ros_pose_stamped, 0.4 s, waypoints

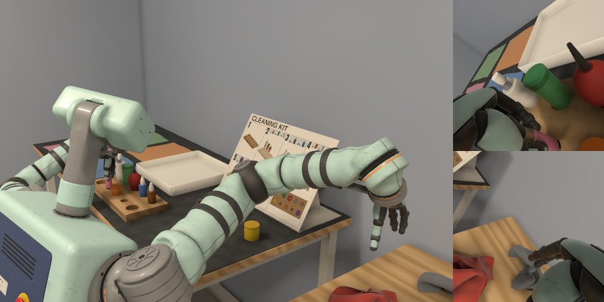R 527 -439 1033, 0 0 -100, 100 0 0, 81, tips 13 -10 103, 18 89 104, 3 90 105. L 538 577 871, 0 0 -100, -79 -61 0, 14, tips 13 -24 105, 18 -49 106, 4 -52 106. Base. Camera -238 -751 1461, 68 66 -32, 70 -72 0
right_pose: {position: {x: 0.5271, y: -0.4387, z: 1.0327}, orientation: {x: 0.707, y: 0.707, z: -0.002, w: 0.000}}
right_gripper: {position: 0.0806}
right_thumb: {thumb_x: 0.0126, thumb_y: -0.0103, thumb_z: 0.1033}
right_index: {index_x: 0.0178, index_y: 0.0890, index_z: 0.1043}
right_middle: {middle_x: 0.0034, middle_y: 0.0896, middle_z: 0.1053}
left_pose: {position: {x: 0.5383, y: 0.5774, z: 0.8708}, orientation: {x: -0.899, y: 0.439, z: 0.001, w: 0.002}}
left_gripper: {position: 0.0141}
left_thumb: {thumb_x: 0.0128, thumb_y: -0.0238, thumb_z: 0.1048}
left_index: {index_x: 0.0177, index_y: -0.0488, index_z: 0.1059}
left_middle: {middle_x: 0.0036, middle_y: -0.0523, middle_z: 0.1058}
base: {forward: 0.0000, left: 0.0000, turn_left: 0.000}

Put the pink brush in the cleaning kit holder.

right_pose: {position: {x: 0.5271, y: -0.4388, z: 1.0327}, orientation: {x: 0.707, y: 0.707, z: -0.001, w: 0.000}}
left_pose: {position: {x: 0.5378, y: 0.5767, z: 0.8666}, orientation: {x: -0.899, y: 0.439, z: 0.001, w: 0.002}}
left_gripper: {position: 0.0000}
left_thumb: {thumb_x: 0.0138, thumb_y: -0.0359, thumb_z: 0.1018}
left_index: {index_x: 0.0170, index_y: -0.0401, index_z: 0.1029}
left_middle: {middle_x: 0.0038, middle_y: -0.0487, middle_z: 0.1045}
